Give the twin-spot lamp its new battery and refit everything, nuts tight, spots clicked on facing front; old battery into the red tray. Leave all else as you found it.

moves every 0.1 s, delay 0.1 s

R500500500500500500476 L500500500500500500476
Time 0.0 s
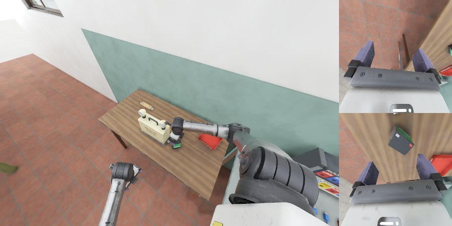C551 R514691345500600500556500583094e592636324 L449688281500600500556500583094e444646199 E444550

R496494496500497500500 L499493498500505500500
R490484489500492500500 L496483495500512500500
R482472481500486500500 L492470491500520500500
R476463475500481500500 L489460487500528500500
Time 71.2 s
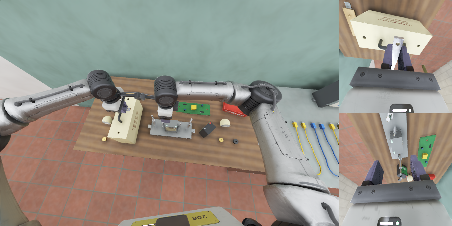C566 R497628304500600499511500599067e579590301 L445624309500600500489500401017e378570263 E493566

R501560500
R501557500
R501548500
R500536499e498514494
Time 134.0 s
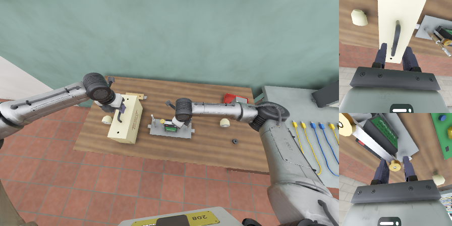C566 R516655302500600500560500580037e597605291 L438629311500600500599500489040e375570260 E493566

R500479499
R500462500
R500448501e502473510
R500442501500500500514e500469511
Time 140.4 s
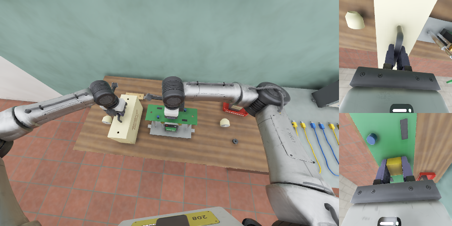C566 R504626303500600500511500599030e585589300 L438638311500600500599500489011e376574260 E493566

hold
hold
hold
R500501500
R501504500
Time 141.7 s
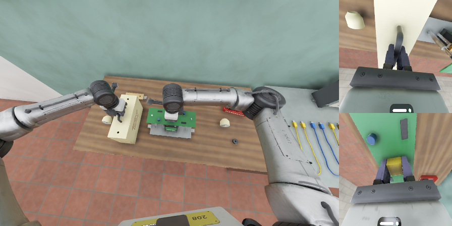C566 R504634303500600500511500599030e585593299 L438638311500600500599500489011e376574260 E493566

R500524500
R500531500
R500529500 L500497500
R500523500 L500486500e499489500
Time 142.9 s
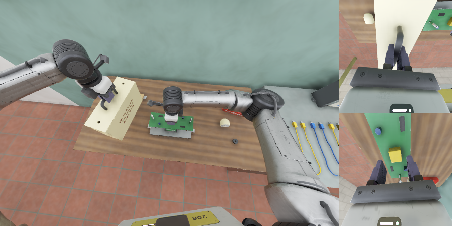C566 R504635303500600500511500599050e585595299 L440598310500600499593500462011e376556259 E493566

R512454497500501500500 L524443498501528500500
R528472495500503500500 L536453496501528500500e524477517
R542490492500505499500 L546464495501528499500e530477520
R553507489499507499500 L554472494500528499500
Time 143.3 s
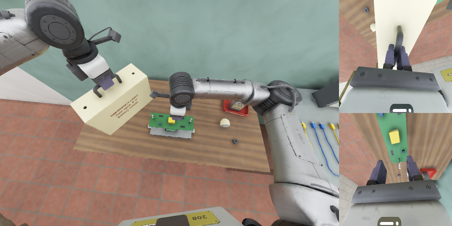C566 R512618302500600501514499599050e591586299 L452576309500600500569500427011e383546264 E493566

R557518487499509500500 L556474494500528500500
R558524488500510500500 L556475494500528500500
R556527488500511500500 L556474493501529500500e545483520
R554530488500511500500 L556475493501528500500e547474513
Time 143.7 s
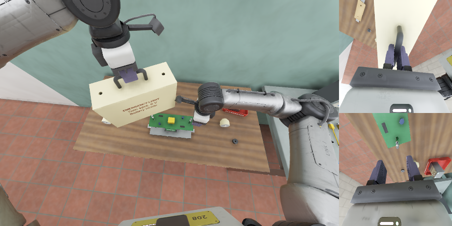C566 R536626296500600500527500596050e614588288 L476565306500600499532499405011e400539275 E493566

R554531489500511500500 L555478494500526500500e547473509
R554532489500511500500 L548491495500520500500e541486509
R553532489500512499500 L539509496500515500500e531501511
R552533488500512499500 L526531497500510500500e517516512
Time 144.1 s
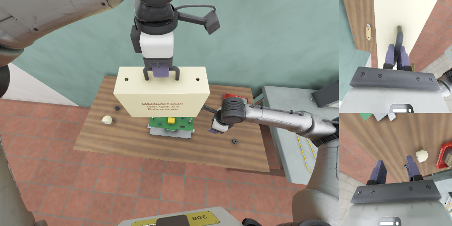C566 R559640291500600500542500591050e635589268 L498559303500600500498500400011e420530280 E493566

R552533489500511500500 L514547498500506500500e506523511
R552534489500511500500 L506557499500503500500e499528510
R552534489500511500500 L501558500e496530509
R551535490500509500500 L499552500e496530508
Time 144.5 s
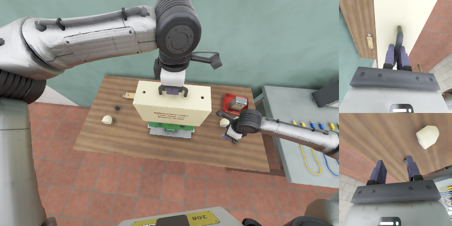C566 R582654286500600500557500582050e648585248 L504580303500600500489500401011e424539285 E493566

R550535490500508500500 L499543500e497530507
R544535491500505500500 L500530500
R536533493500503500500 L500519500
R521528496 L500508501
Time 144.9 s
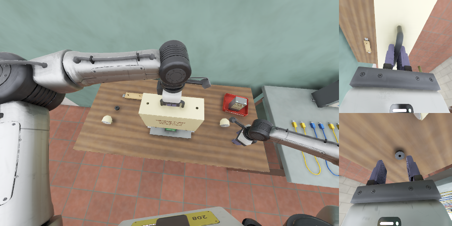C566 R602669282500600500565500576050e653580236 L504597302500600500489500401011e423551288 E493566

R508522499 L499501501
R501512501
R499504501
hold
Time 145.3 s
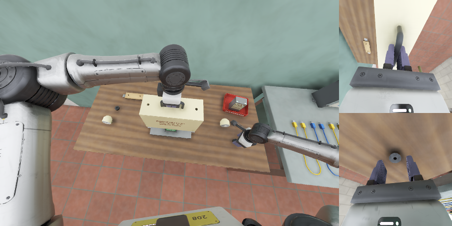C566 R606677281500600500566500575050e652582235 L504599303500600500489500401011e423553288 E493566

hold
R500509500 L499510501
R500518500 L499524502
R500519499 L499539501
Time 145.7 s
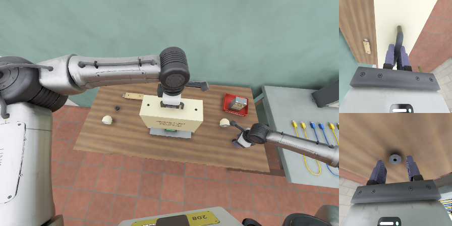C566 R606680281500600500566500576050e652583236 L503602303500600500489500401011e423554288 E493566

R500515500 L500545500
R500509500 L501542499
L500533499
L500522500e502511501
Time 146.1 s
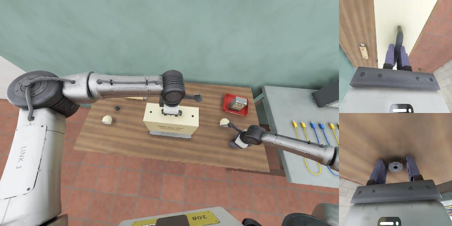C566 R605685281500600500566500575050e651586238 L504620303500600500489500401011e423565289 E493566

L500514500e501506500
L500507501e500501500
L499505500
L500502501
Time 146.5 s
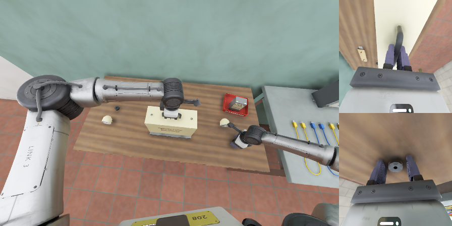C566 R605685281500600500566500575050e651586238 L503626303500600500489500401011e424568289 E493566

L500504501
L500504500
L500503500
L500501500
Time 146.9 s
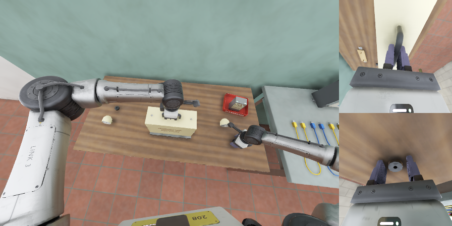C566 R605685281500600500566500575050e651586238 L503628303500600500489500401011e424569289 E493566

hold
R500500501500500500460
R500500500500500500460
R500500500500500500460
hold
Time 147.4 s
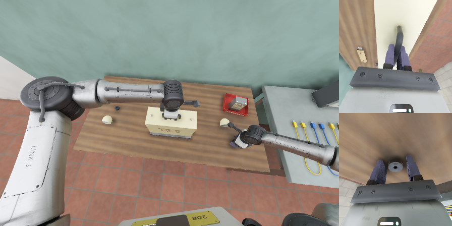C566 R605685281500600500566500575050e651586238 L503629303500600500489500401011e424570289 E493566

R500500501500500500460
R500500501500500500463
hold
hold
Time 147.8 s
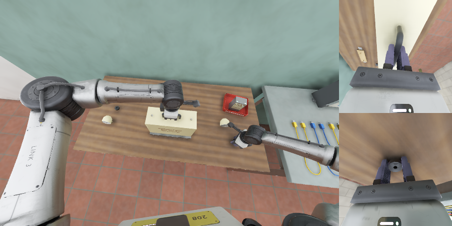C566 R605685281500600500566500575030e651586238 L503629303500600500489500401011e424570289 E493566

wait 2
L500507500
L500516500
L500517500
L500512500500500500521
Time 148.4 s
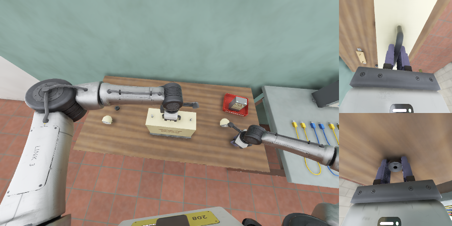C566 R605685281500600500566500575030e651586238 L503634303500600500489500401011e424572289 E493566

L500506501
hold
hold
hold
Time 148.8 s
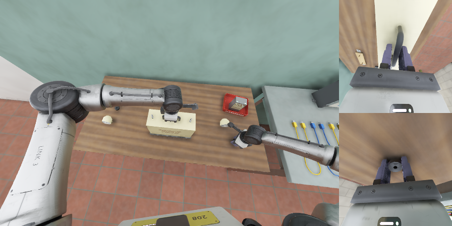C566 R605685281500600500566500575030e651586238 L503636303500600500489500401025e424574289 E493566

hold
hold
hold
L500486500500500500518
L499472500
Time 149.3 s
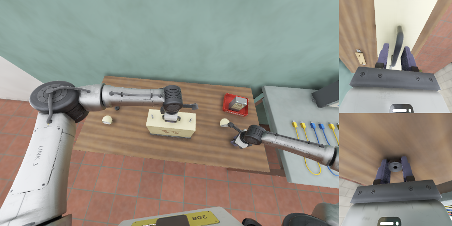C566 R605685281500600500566500575030e651586238 L503635303500600500489500401032e424574289 E493566

L493463503500499500500
L486464506
L472476511500499500500e474484492
L458492516500498500500e465492488
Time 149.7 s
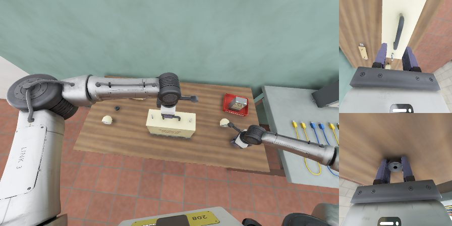C566 R605685281500600500566500575030e651586238 L499621305500600500490500401044e421567289 E493566

L449508519499497500500e461501485
L446518520500496500500
L447524520500495500500
L448526520500495500500
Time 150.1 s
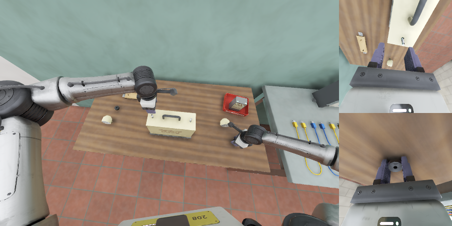C566 R605684281500600500566500575030e651586238 L478624313500600500495500400050e405566283 E493566

L449529520500495500500
L449530520500495501500
L450531520500496501500e480512485
L451532519500496500500e483513486
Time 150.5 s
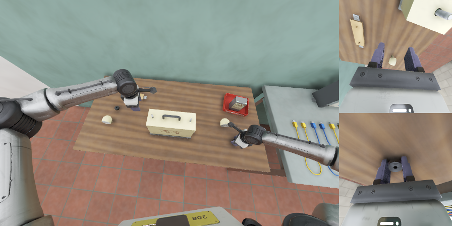C566 R605685281500600500566500575030e651586238 L456637322500600499502499400050e392573275 E493566

R500500500 L450532519501495500500e485513487
L450533519501495500500
L451532519500495500500
L452533519500495500500
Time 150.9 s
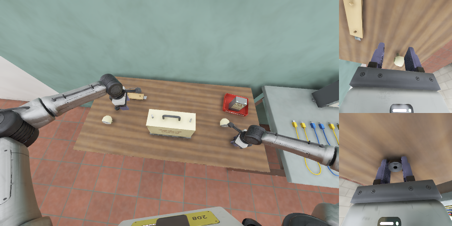C566 R605685281500600500566500575030e651586238 L434651330501600500509500400050e386579270 E493566

L452534519501496501500
L453535518501497501500
L460534516500498500500e508517502
L468532513
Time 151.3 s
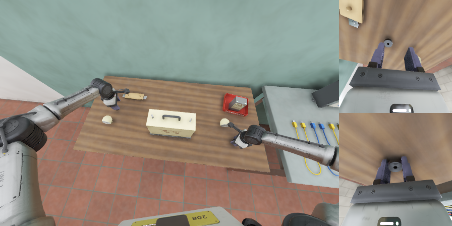C566 R605685281500600500566500575030e651586238 L414666337500600500515500401050e386587267 E493566

L482527509
L494522503
L501512501
L501504501
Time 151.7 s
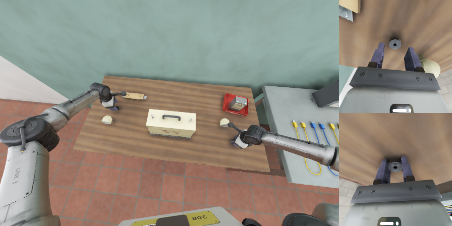C566 R605685281500600500566500575030e651586238 L407677340500600499515499401050e390594269 E493566

hold
hold
L500509499
L500518499
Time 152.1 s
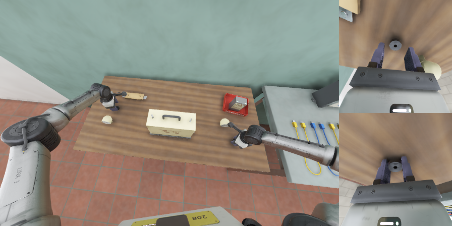C566 R605685281500600500566500575030e651586238 L407677341500600500515500401050e390595269 E493566

L500520499
L501515500
L500509500
hold
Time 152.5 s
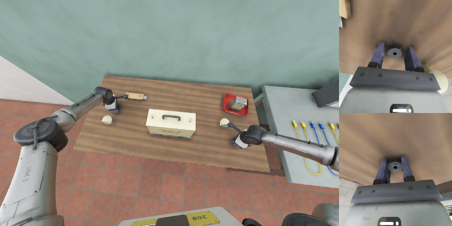C566 R605685281500600500566500575030e651586238 L407685340500600500515499401050e393599270 E493566

hold
L500500500500500500460
L500500500500500500460
L500500500500500500460
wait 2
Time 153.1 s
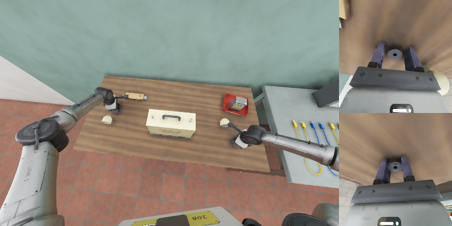C566 R605685281500600500566500575030e651586238 L407685340500600500515500401048e394600270 E493566

L500500500500500500460
L500500500500500500466
hold
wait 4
R498486500 L502486499500499500500
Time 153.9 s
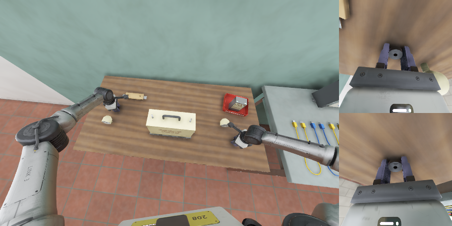C566 R605685281500600500566500575030e651586238 L407685340500600500515500401030e394600270 E493566

R494472501500501500500 L506471498500497500500e486479497
R482461505500504500500 L516460493500493500500e482471496
R469457509500506500500 L528457487500487500500
R460457510500509500500 L537456482500480500500
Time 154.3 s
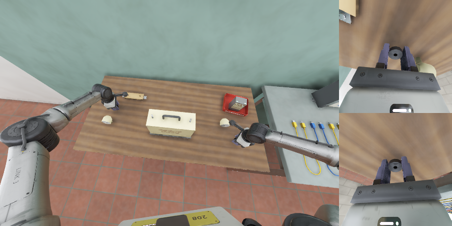C566 R602675282500600500568500574030e652583237 L410675339500600500520500402030e389593269 E493566

R455459511500512500500 L542459480500474500500
R452461512500514500500e487508531 L545461479499471500500
R450463513500514500500 L546463478499470499500
R450465513500513500500 L547464478500470499500e503483506
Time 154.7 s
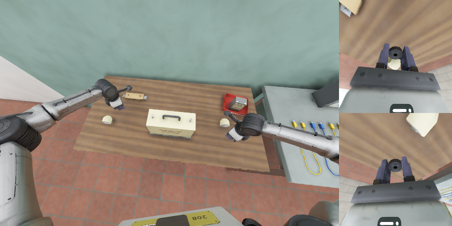C566 R584657287500600500579500562030e649585245 L427657330499600500553501415030e384583267 E493566

R449467512500514500500 L548466477500470500500
R449467512500514500500 L549466477499470500500
R449467513500514500500 L549467478499471499500
R448468514500513501500 L549468478500471499500
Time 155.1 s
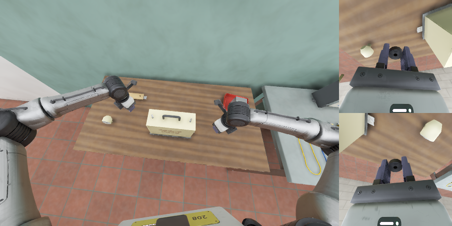C566 R562642292501600500590499544030e638590263 L447642321499600500584501446030e386577270 E493566

R448470513500512501500 L549469477500472500500e520486516
R450473512500510500500 L548472477499478500500e524484518
R453477512500507500500e455496537 L545476479499485499500
R464487509500504500500 L534487484500491500500
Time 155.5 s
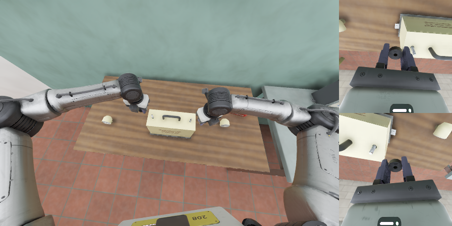C566 R540629298500600500596500528030e620592282 L468629311500600500598500481030e395571277 E493566

R476498506 L523497489
R488510502 L512511494
R496514500 L504514497
R500510500 L500510500
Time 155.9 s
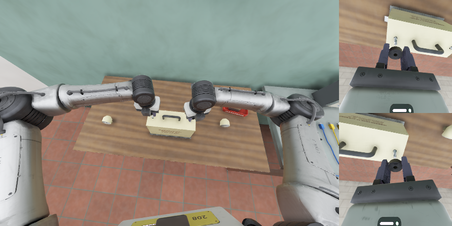C566 R528627300501600500597499524030e609592290 L479627306499600500599501489030e402570281 E493566

hold
hold
hold
R500502499 L499502500
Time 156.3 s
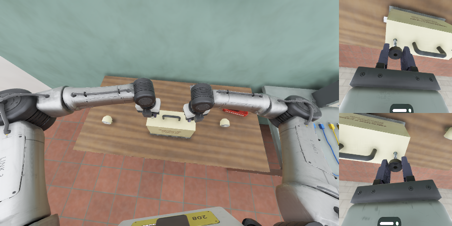C566 R528630300500600500597500524030e609593289 L479630306500600500599500489030e402572281 E493566

R500505499 L499505500
R500507500 L499507500
R500507500 L500507500
R500507500 L500507500
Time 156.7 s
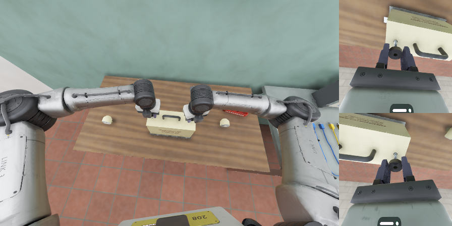C566 R528632300500600500597500524030e609594289 L479632306500600500599500489030e402573281 E493566

R500507500 L500507500
R500505500 L500505500
hold
hold
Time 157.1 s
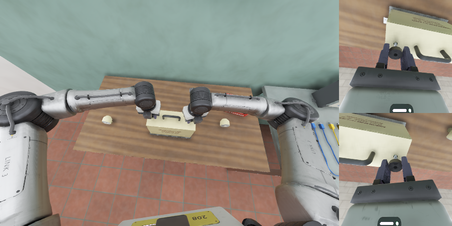C566 R528634300500600500597500524030e609595289 L479634306500600500599500489030e402574281 E493566

hold
R500507500 L500507500
R500515500 L500514500
R500515500 L500515499
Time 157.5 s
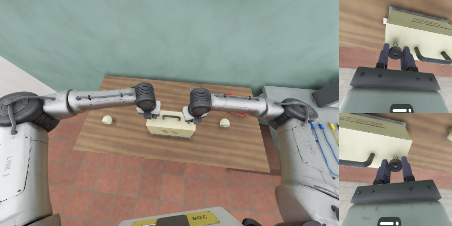C566 R528637300500600500597500524030e609596288 L479637306500600500599500489030e402575281 E493566

R500510500500500500510 L500511500500500500510
R500505500 L500506500500500500509
hold
R500500500500500500500
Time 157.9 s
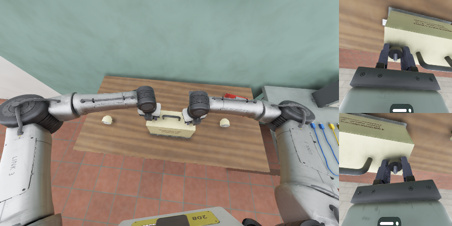C566 R528640300500600500597500524030e609598287 L479640306500600500599500489031e403578281 E493566

hold
hold
R500500501 L500500502
R498502508 L501501508
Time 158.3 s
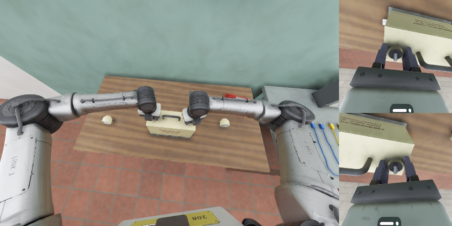C566 R528640300500600500597500524040e609598287 L479640306500600500599500489039e403578281 E493566

R496502514 L502502514
R493501511 L497502512
R492500500 L492501502
R498501479 L491500481
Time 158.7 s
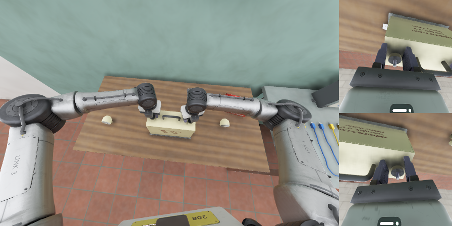C566 R526641304500600500597500524040e607599289 L478641310500600500599500489040e404579281 E493566

R506501464 L494500466
R512501472 L502500469
R515501495 L513500489499500500500
R507500524 L515500520
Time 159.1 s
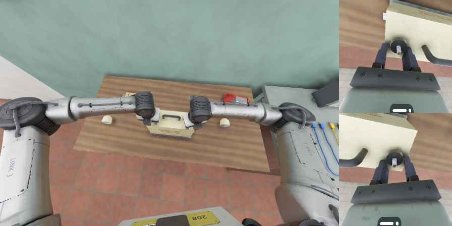C566 R530641295500600500597500524040e610600286 L478641300500600500599500489039e400579280 E493566

R495499541 L509500541e517498509
R488499532 L500499534e507496504
R485499507 L489499513
R492500475e497502501 L485501480
